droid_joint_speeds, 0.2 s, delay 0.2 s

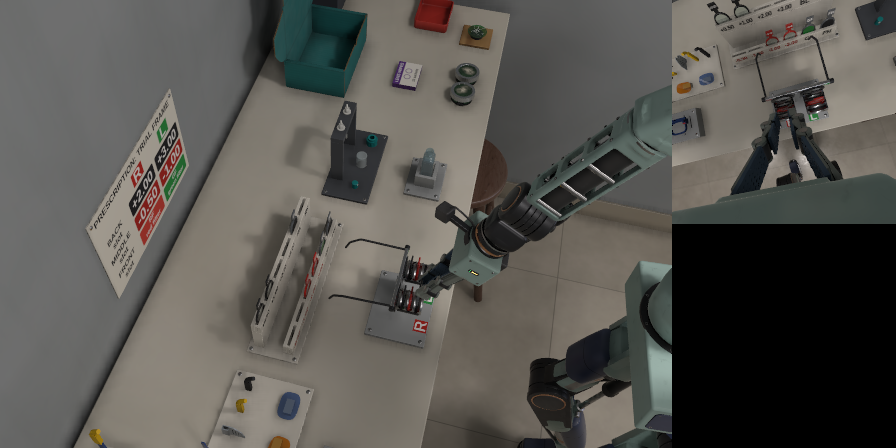R joints -12 13 -17 142 100 4 82, 443 -33 165, 43 -4 -90, -10 -100 -1, 17. Torso joints 401. Camera 489 653 1247, 10 -59 -80, -98 -18 0

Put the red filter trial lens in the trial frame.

[-0.08, 0.02, -0.05, 0.02, 0.64, 0.00, -0.60, 0.92, 0.002]
